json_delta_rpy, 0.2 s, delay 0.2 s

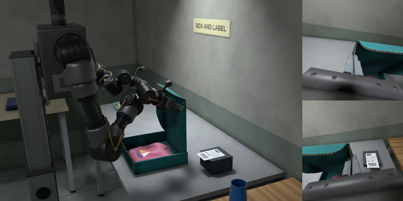R 536 -133 301, 85 17 -50, 19 -98 0, 2. L 533 155 301, 85 -14 -50, -16 -99 0, 2. Base. Camera -38 -1381 781, 31 90 -30, 94 -34 -4

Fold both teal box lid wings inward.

{"right": {"position": {"x": 0.7, "y": -0.4, "z": 1.2}, "rotation": {"roll": -0.1, "pitch": -0.1, "yaw": 0.8}, "grip": 0.00}, "left": {"grip": 0.01}}
